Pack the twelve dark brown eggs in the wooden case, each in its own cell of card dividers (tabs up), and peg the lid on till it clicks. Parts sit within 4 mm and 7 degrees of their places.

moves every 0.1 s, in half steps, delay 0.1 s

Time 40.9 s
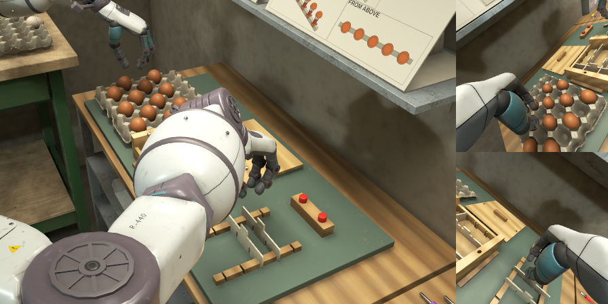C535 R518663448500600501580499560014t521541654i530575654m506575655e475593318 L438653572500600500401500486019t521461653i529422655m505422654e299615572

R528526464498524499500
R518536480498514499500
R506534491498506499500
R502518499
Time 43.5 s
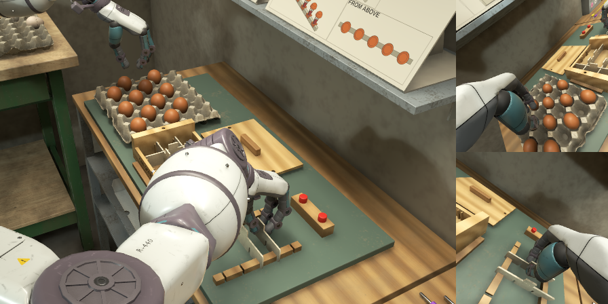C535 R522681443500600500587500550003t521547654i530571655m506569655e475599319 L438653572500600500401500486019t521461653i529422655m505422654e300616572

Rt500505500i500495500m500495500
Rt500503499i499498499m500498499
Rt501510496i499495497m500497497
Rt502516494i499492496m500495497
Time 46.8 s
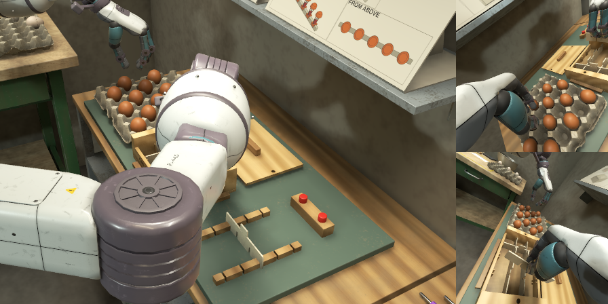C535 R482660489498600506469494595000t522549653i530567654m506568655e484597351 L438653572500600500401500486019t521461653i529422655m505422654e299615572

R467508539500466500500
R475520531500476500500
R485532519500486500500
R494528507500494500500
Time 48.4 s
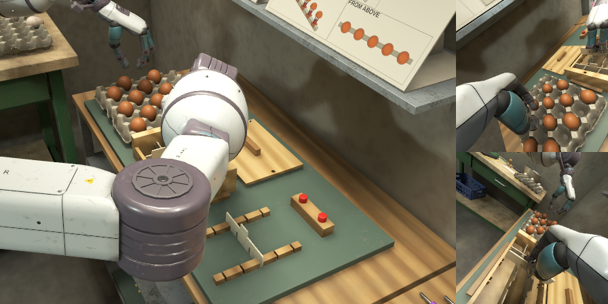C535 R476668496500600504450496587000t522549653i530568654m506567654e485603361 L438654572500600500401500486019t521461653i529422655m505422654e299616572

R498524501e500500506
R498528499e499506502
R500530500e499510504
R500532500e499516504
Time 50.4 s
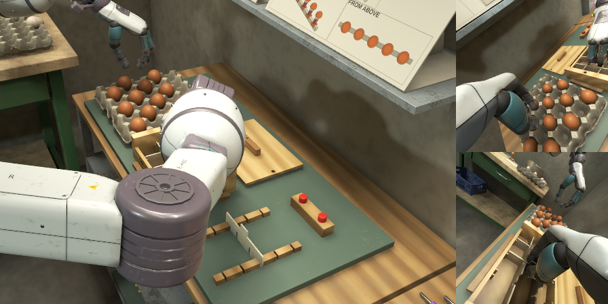C535 R476680496501600504450497586015t521541653i530576654m506576655e485607362 L438653572500600500401500486019t521461653i529422655m505422654e300616572

hold
hold
R500484500
R499456502
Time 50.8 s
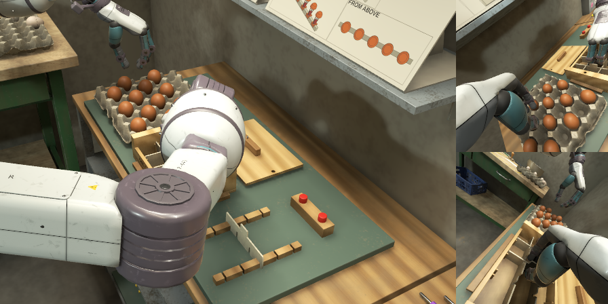C535 R476679496501600504450497586019t521538653i530578654m506578655e485607362 L438654572500600500401500486019t521461653i529422655m505422654e300616572

R503430495500504500500e503462488
R509418484500512500500e502452476
R516434471500522500500e499458456
R525468461500530500500e497470449
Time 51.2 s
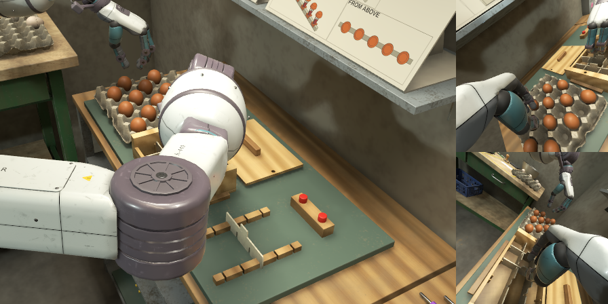C535 R478664493501600504457497590019t521538653i530578654m506578655e485599357 L438653572500600500401500486019t521461653i529422655m505422654e299615572

R531494454499534502500
R531502452499536502500
R531498452500536500500
R529500452500536500500
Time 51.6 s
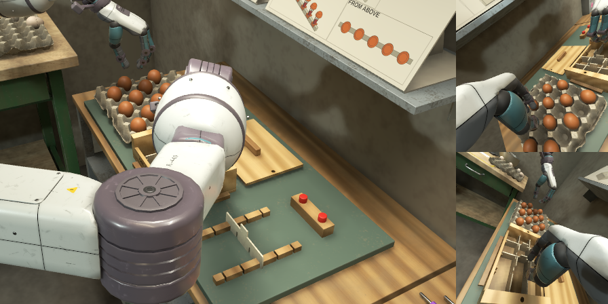C535 R485663483502600503482497598019t521538653i530578654m506578655e483595344 L438654572500600500401500486019t521461653i529422655m505422654e300616572

R529500452499538502500e489482449
R529500454499538502500
R531498454500536500500
R531502452500536500500
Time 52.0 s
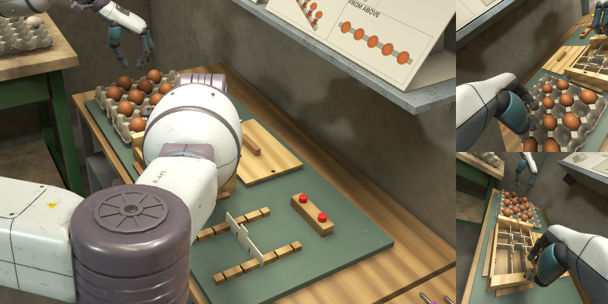C535 R491663473501600503509497600019t521538653i530578654m506578655e481593334 L438654572500600500401500486019t521461653i529422655m505422654e299616572

R531500452498536499500
R529500452498536499500e486492459
R529500454500536500500e487492465
R531500454499538502500
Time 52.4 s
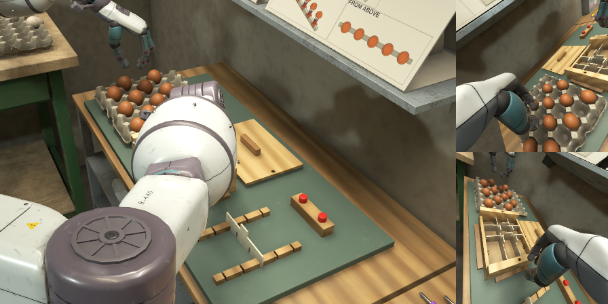C535 R497663463502600502535497594019t521538653i530578654m506578655e478592325 L438653572500600500401500486019t521461653i529422655m505422654e299616572

R529500454499538502500
R531500452498536499500
R529500452498536499500
R529500452498536499500
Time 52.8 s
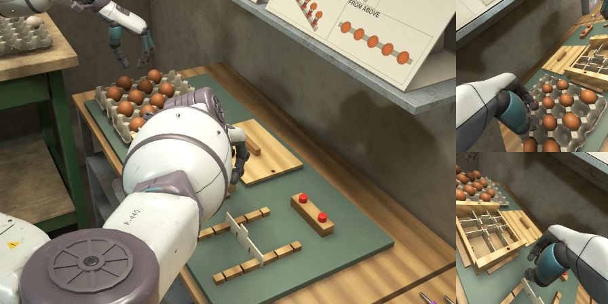C535 R504663453501600501559498581019t521538653i530578654m506578655e475593318 L438654572500600500401500486019t521461653i529422655m505422654e299616572

R529500454500536500500
R531500454500536500500e489498478
R529502454498536501500e492494483
R528506456498536501500e493498486
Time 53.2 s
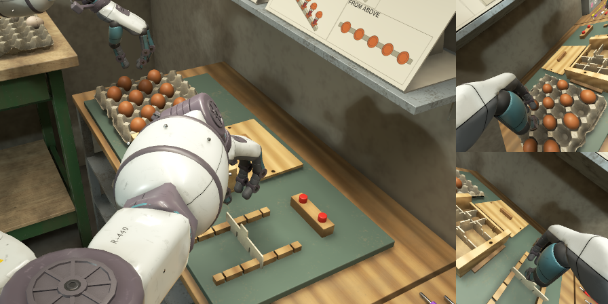C535 R510663444500600501578499562019t521538653i530578654m506578655e472592313 L438653572500600500401500486019t521461653i529422655m505422654e299615572

R522520464498530499500e495508488
R516532477498518499500e499510498
R507536489498508499500e501510502
R503526497
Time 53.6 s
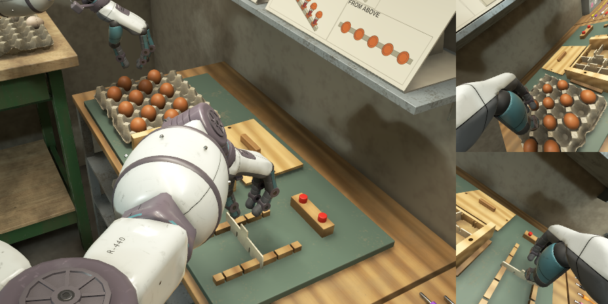C535 R514669438500600500587500549019t521538653i530578654m506578655e472594312 L438653572500600500401500486019t521461653i529422655m505422654e299616572

R499510502
R499502502
hold
R500502500
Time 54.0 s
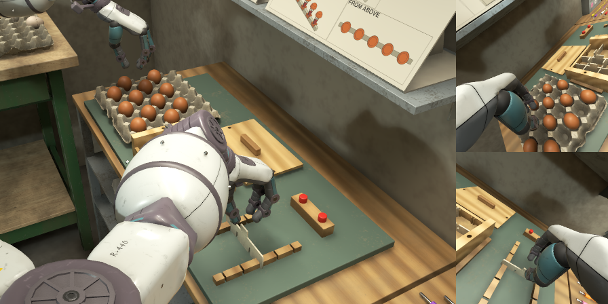C535 R514670438500600500587500549019t521538653i530578654m506578655e472595312 L438653572500600500401500486019t521461653i529422655m505422654e300616572

hold
hold
hold
R499516498t500503500i500499500m500497499
R499532498502500501500t500506500i500496500m500494499
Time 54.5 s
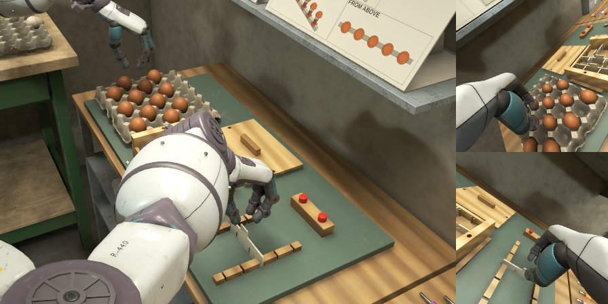C535 R514670438500600500587500549019t521538653i530578654m506578655e472595312 L438653572500600500401500486019t521461653i529422655m505422654e300616572

R501540498m500495500
R501538498t500505500i500496500m500496500
R500534500t500504500i500496500m500496500
R500530500t500504500i500496500m500495500
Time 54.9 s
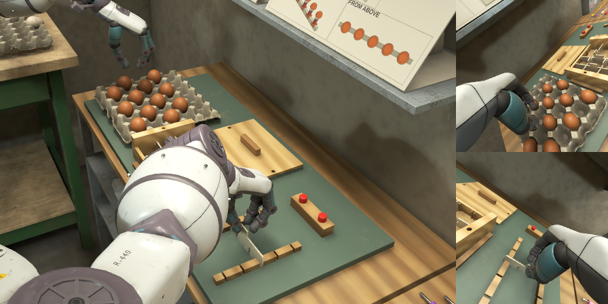C535 R513678438500600501587500549007t521545653i530573654m506572654e472599312 L438653572500600500401500486019t521461653i529422655m505422654e300616572

R500516500t500504500i500496500m500495500
R501506498t500504500i500496500m500495500
Rt500499500i500495500m500501500
Ri500495500
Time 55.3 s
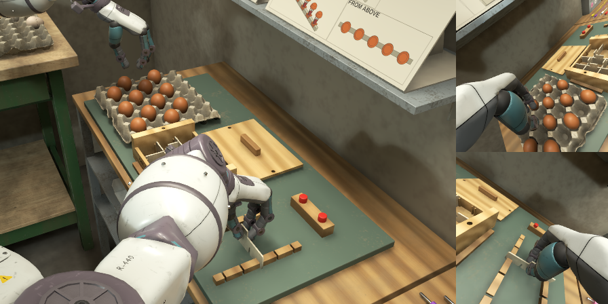C535 R513681438500600501587500550000t522547654i530568655m506568655e472599313 L438653572500600500401500486019t521461653i529422655m505422654e300616572

Rt500508498i500497499m500497499
Rt501516495i500495497m500494498
R500502500t502520493i500492496m500493497
Rt502517494
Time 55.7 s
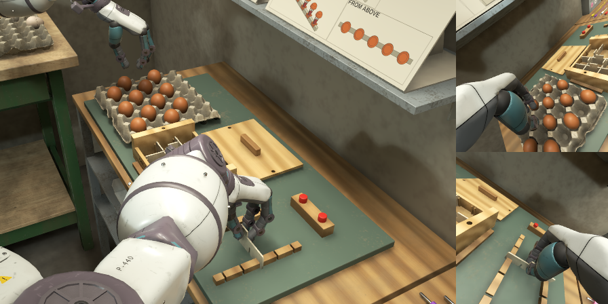C535 R513681438500600501587500549000t522549653i530568654m505568655e472599313 L438654572500600500401500486019t521461653i529422655m505422654e300616572

R500496500i499490496m501493497
R500470500e499480496
R500438500
R497408503500498500500
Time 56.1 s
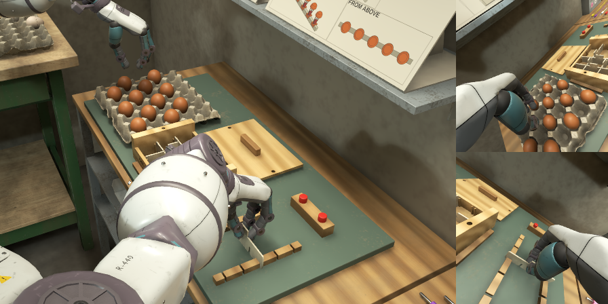C535 R514677438500600501587499550000t522549653i529567654m506567655e472596312 L438654572500600500401500486019t521461653i529422655m505422654e300615572

R494402507499492502500
R487426519500480500500
R481462532500470500500
R477488539500464500500e507488512
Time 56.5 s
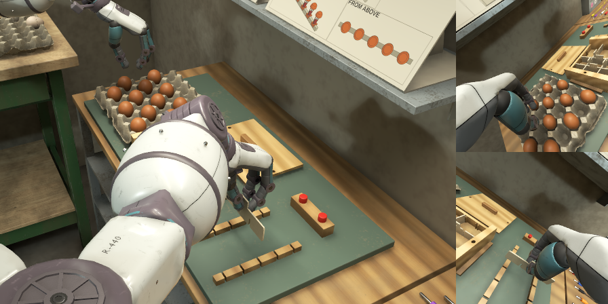C535 R511661440500600501582499558000t522549653i529567654m506567655e471593311 L438653572500600500401500486019t521461653i529422655m505422654e299616572

R477496541502462501500
R475500541502462501500
R473500538502462501500
R473500538502462501500
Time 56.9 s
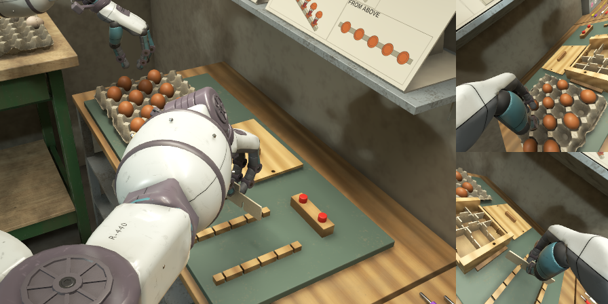C535 R506660449500600501563499578000t522549653i529567654m506567655e473591314 L438653572500600500401500486019t521461653i529422655m505422654e300616572

R475500539504464501500
R475500541504464501500e510498523
R475502539502462501500e512494526
R475500539502462499500
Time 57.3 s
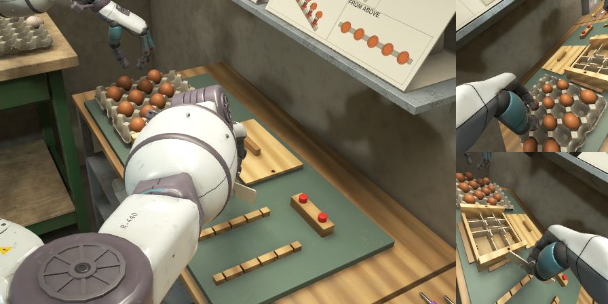C535 R501659457500600503540497592000t522549653i529567654m506567655e476591320 L438653572500600500401500486019t521461653i529422655m505422654e300615572

R473502538502462501500
R475498539502462501500
R475502539502462501500
R475502539502464501500
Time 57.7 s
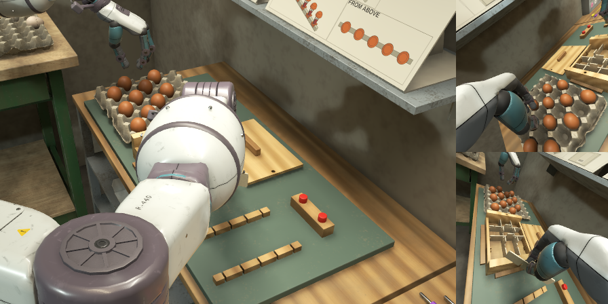C535 R495660465499600504512496599000t522549653i529567654m506567655e478592327 L438653572500600500401500486019t521461653i529422655m505422654e300616572

R475500541502464501500e515504545
R475500539502462501500
R473500538502462501500
R473502538500462500500
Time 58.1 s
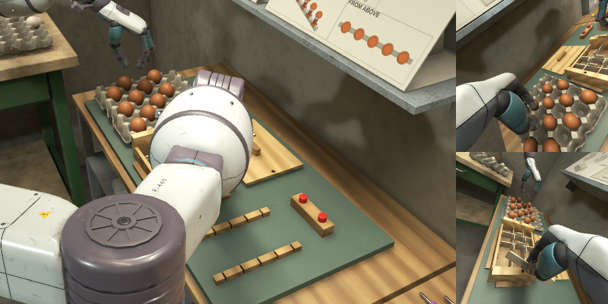C535 R490660474498600505485495599000t522549653i529567654m506567655e481594336 L438653572500600500401500486019t521461653i529422655m505422654e300616572

R475500539501462498500
R475500541502464499500
R478506537502466501500e509514552
R485520527500474500500e507516545
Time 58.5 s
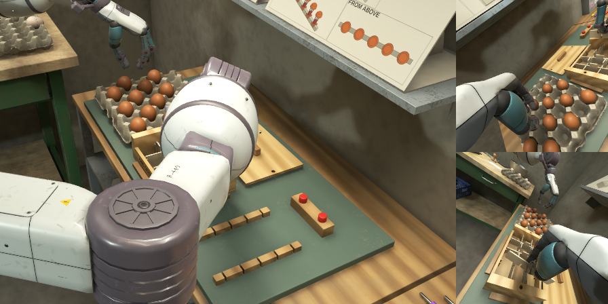C535 R484660482498600506459494591000t522549653i529567654m506567655e484598347 L438654572500600500401500486019t521461653i529422655m505422654e300616572

R490534516500486500500e503518528
R495532505500494500500e501514511
R500514500
R500506500
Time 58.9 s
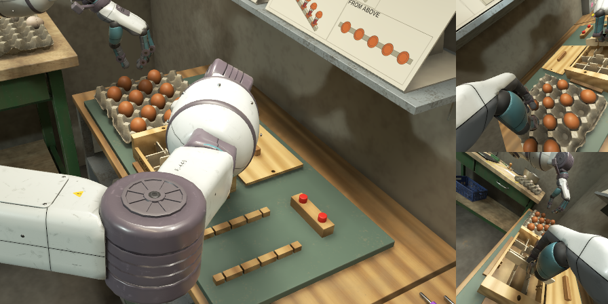C535 R482665485497600505450494587000t522549653i529567654m506567655e484601351 L438654572500600500401500486019t521461653i529422655m505422654e300616572

R500502500
hold
R500502500
hold
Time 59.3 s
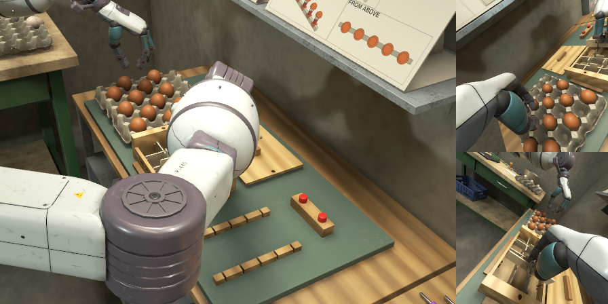C535 R482666485497600505450494587000t522549653i529567654m506567655e484601351 L438653572500600500401500486019t521461653i529422655m505422654e299616572

hold
hold
R498504499499498498500
R498510499499496498500t501516494
R498516499499494498500
